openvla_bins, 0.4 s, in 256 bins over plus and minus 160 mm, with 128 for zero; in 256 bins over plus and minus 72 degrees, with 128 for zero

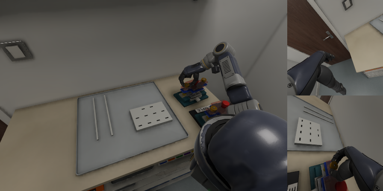R 247 -62 746, 0 72 70, -95 -21 22, 21, tips 15 29 124, 24 64 125, 7 66 124, -9 40 61, -21 39 55. L -562 225 134, 0 72 69, 56 57 -59, 96, tips 15 12 123, 21 -106 124, 4 -106 125, -13 -107 122, -28 -104 102. Base. Head -34 44. Camera 602, 0 -72 -70

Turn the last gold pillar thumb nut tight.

128 128 128 128 187 185 17 129 128 128 128 129 128 128 128 128 128 128 126 128 129 126 128 128 128 128 128 128 255 128 128 128 128 128 128 128 128 128 128 128 128 128 128 128 128 128 128 128 128
